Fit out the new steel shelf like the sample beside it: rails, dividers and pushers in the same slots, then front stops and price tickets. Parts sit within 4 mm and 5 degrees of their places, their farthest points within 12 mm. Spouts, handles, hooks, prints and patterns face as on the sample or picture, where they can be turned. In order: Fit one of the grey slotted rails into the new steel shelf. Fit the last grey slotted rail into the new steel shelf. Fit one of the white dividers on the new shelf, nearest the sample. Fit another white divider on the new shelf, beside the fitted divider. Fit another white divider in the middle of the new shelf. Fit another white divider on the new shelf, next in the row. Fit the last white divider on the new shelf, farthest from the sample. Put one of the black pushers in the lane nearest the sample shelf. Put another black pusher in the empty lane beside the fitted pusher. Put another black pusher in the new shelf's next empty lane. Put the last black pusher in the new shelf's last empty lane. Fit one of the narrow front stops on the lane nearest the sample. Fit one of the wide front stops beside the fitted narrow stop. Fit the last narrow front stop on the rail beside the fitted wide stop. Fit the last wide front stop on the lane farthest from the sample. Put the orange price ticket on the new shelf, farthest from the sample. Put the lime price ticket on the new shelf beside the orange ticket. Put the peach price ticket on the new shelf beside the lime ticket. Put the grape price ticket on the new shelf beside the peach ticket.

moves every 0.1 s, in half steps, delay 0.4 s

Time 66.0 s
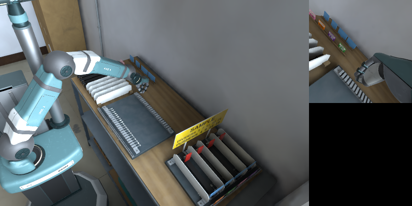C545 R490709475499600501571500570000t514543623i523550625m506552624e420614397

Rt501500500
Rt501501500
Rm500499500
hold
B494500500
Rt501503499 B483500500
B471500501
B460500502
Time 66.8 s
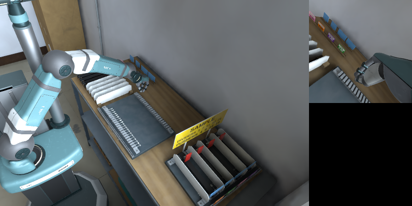C545 R490709475499600501571500570000t514541624i523550625m506552625e419613396

B450500502
B442500502
B436500503
B433500504
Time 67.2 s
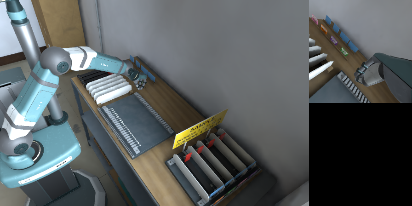C545 R485709482499600501571500570000t514542624i523550625m506552625e416613401

B431500503
B432500503
B435500503
B441500503
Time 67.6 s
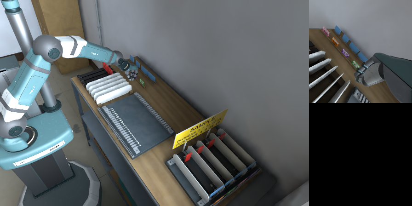C545 R468709506499600501570500571000t514542624i523550625m506552625e398613426

B449500502
B458500502
B469500501
B481500501
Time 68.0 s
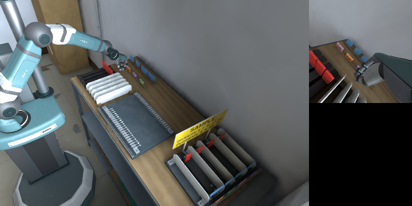C545 R452709526499600501570500572000t514542624i523550625m506552625e385613443

B492500500
B492500500
B484500499
B471500499
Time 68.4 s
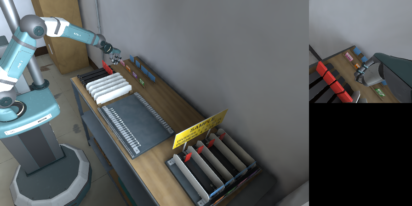C545 R442709540499600501570500572000t514542624i523550625m506552625e374613458

B460500499
B450500499
B442500499
B436500499
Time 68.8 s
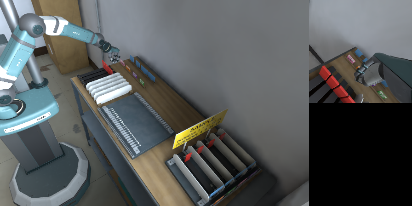C545 R438709545499600501570500572000t514542624i523550625m506552625e369613465

B433500499
B431500498
B432500498
B434500498
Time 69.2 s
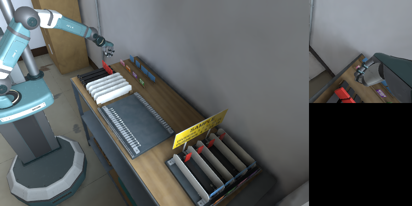C545 R426709561499600501570500572000t514542624i523550625m506552625e359613478

B439500499
B446500499
B455500499
B465500499
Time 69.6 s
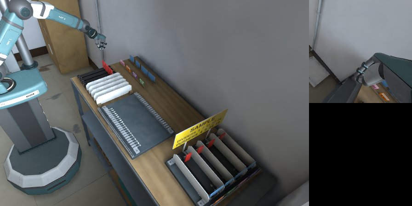C545 R408709586499600501570500571000t514542624i523550625m506552625e338613506

B476500500
B489500500
hold
hold
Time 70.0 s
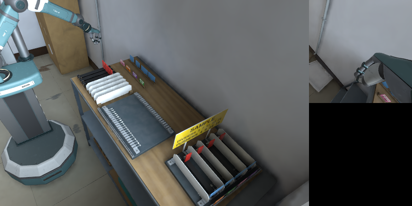C545 R397709600499600501570500571000t514542624i523550625m506552625e329613519

hold
hold
hold
hold
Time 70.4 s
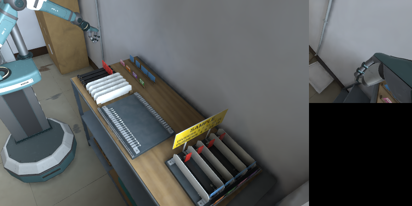C545 R395709603499600501570500571000t514542624i523550625m506552625e325613524

R513500472504512501500
R527500442509524505500t501499500i500502500m500503500
R537498419512530504500t501493500i501508500m500507500
R538498415512532504500t501491500i501512501m500509500
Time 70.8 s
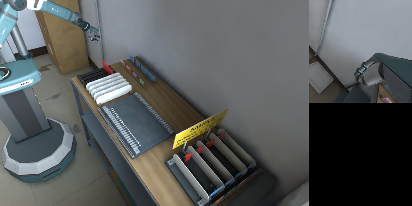C545 R395709603499600501570500571000t514542624i523550625m506552625e325613524

R539500413515534504500i500509500
R541500412515534504500
R541500412513532503500t500498501
R539500411513532503500
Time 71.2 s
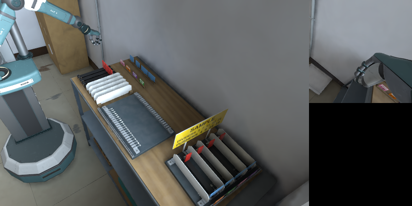C545 R401708590497600509583498556006t515536624i524557625m506558625e326609517

R539500411513534503500
R540500409513534503500
R540500409513534503500
R540502409514532501500
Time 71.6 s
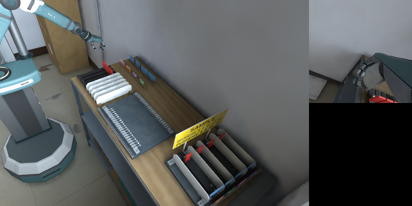C545 R408708575498598519593495537014t515532624i524561625m506562625e326607511

R539500411514532501500
R539500411514532501500
R539500408516534500500
R539500408514532499500
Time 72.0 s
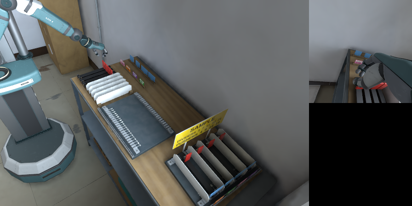C545 R416708557501596530599495513015t515532625i524561625m506562625e327604504

R537502409514532499500
R537502409516532500500
R537502409517532498500
R539500408515532497500
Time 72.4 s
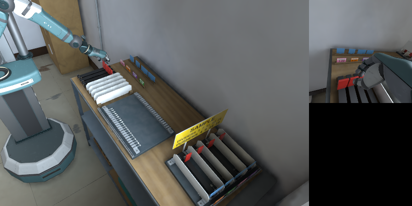C545 R424708539509592539599495488015t515532625i524561625m506562625e329604498

R537502409515532497500
R539502408517532495500
R536502408518532497500
R536500408518532497500
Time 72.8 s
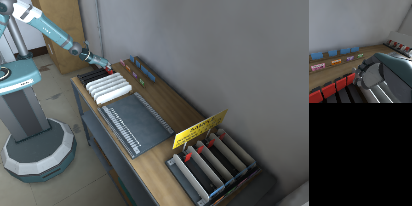C545 R432709521520587546594497465015t515532625i524561625m506562625e331604492

R536502408517532495500
R537504409518530494500
R533502418515528494500
R527502429514524496500
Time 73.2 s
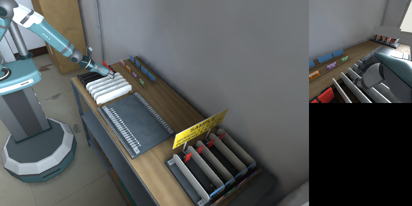C545 R441708501535579550581501442015t515532625i524561625m506562625e335607485

R515500456508514496500
hold
hold
R500498497
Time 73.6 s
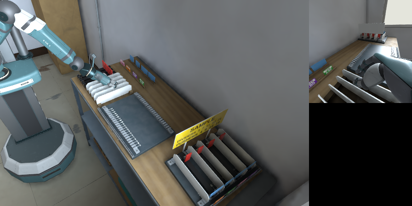C545 R449709485547572551568506427015t515532625i524561625m506562625e339610480

hold
hold
hold
R494526495502502501500
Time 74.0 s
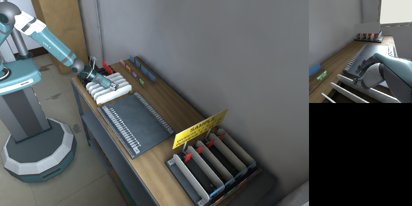C545 R449709483549571551567507426015t515532625i524561625m506562625e340610479

R489554491503504500500
R492566491
R497558497
R498536499
hold
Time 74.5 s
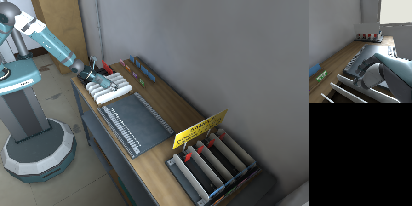C545 R449712482549571551566507425015t515532625i524561625m506562625e342612478

hold
hold
hold
Rt500507499i500496500m500496500
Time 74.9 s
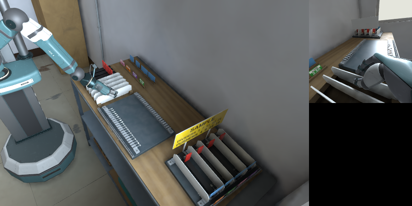C545 R448722481550570551566507425015t515532625i524561625m506562625e346616478

hold
Rt500506500i500496500m500496500
Rt500504500i500496500m500496500
Rt500503500i500496500m500496500
Rt500504500i500495500m500496500
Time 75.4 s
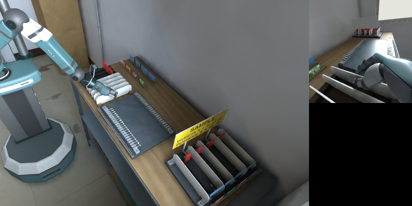C545 R448722481550570551566507425013t515533625i524561625m506561625e346616478

Rt500499500i500501500m500495500
Rt500504498i500498499m500499499
Rt501511496i499496498m500497498
Rt501517493i498493497m499495496
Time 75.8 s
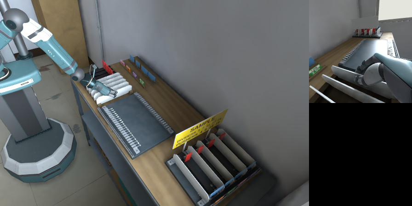C545 R448722481550570551566507425001t515539624i524556625m506556625e346616478

Rt501516494i498493497
Rm499494497
Rt502514495
hold
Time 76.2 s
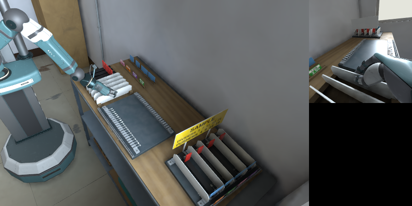C545 R448722481550570551566507425000t516540624i524555625m507554625e346616478

hold
R500474500
R505448494
R520438475498502499500
R538448453498506499500
R552470436498508499500
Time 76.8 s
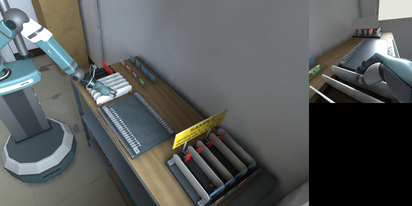C545 R448722481550570551566507425000t515541624i523555625m506554625e346616478

R559490427497510497500
R560502423497510495500
R561502421498510493500
R560502420499510494500
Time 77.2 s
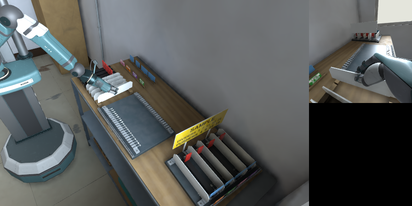C545 R453710474552570548563506423000t515541624i523555625m506554625e343613475

R559502421498510496500
R551502431498508496500
R540500445498506496500
R521500468500504497500
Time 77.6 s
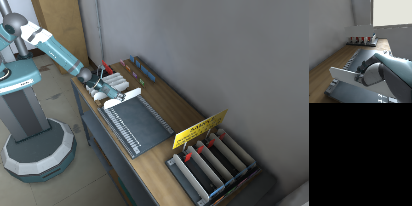C545 R465710461557570544559503419000t515541624i523555625m506554625e349619471

R506500487
hold
hold
B501500500
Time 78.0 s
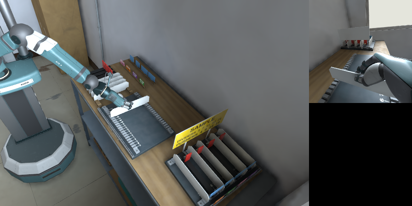C545 R476710446561569540554501416000t515541624i523555625m506554625e355629465

B507500500
B520500500
B535500500
B547500501
